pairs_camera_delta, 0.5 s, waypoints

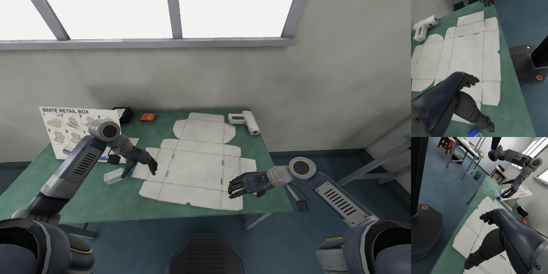R 161 235 554, -14 66 74, -99 -7 -13, 96, tips 15 -12 123, 21 106 124, 4 106 125, -13 107 122, -28 104 102. L -282 157 585, -30 82 48, -85 -1 -53, 96, tips 15 12 123, 21 -106 124, 4 -106 125, -13 -107 122, -28 -104 102. Base. Head 0 48. Camera 1449, 0 -67 -75

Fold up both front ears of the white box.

R: position x=+0 y=+0 z=+0 | L: position x=-20 y=+22 z=+8 rotation rx=+0.7 ry=+29.8 rz=+7.5 | base forward=+0 left=+0 turn_left=+0.0
